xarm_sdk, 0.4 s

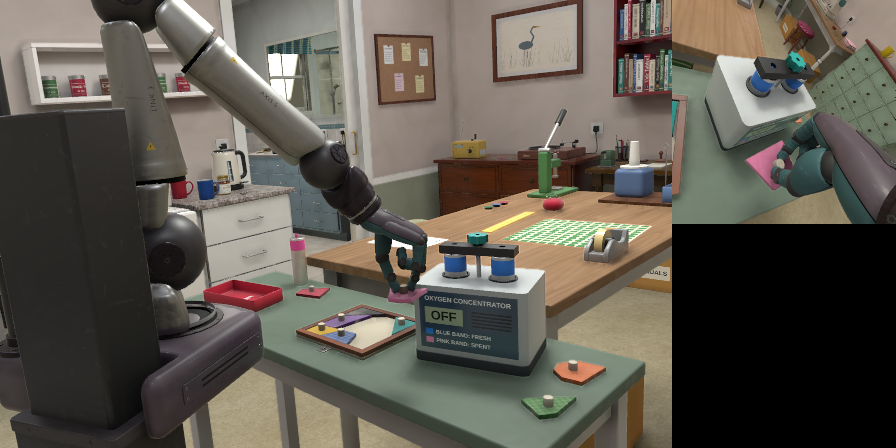R 293 -276 163, 0 0 -100, 50 -86 0, 2, tips 15 34 125, 16 59 126, 7 44 66, -10 41 59, -21 41 54. Camera -578 -569 451, 89 41 -19, 41 -91 -8
arm.set_servo_cartesian([293.2, -276.2, 163.2, 180.0, -0.1, 30.2])
arm.set_gripper_position(18)
arm.move_thumb(15.0, 34.3, 124.6)
arm.move_index(15.7, 58.6, 125.5)
arm.move_middle(6.6, 44.0, 66.4)
arm.move_ring(-9.9, 41.3, 59.1)
arm.move_little(-21.4, 40.9, 53.6)

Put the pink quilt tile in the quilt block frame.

arm.set_servo_cartesian([354.0, -194.5, 186.3, 180.2, -0.1, 23.8])
arm.set_gripper_position(0)
arm.move_thumb(15.9, 40.9, 122.5)
arm.move_index(16.7, 51.9, 123.5)
arm.move_middle(6.5, 43.9, 66.1)
arm.move_ring(-10.0, 41.0, 59.7)
arm.move_little(-21.1, 40.9, 53.5)
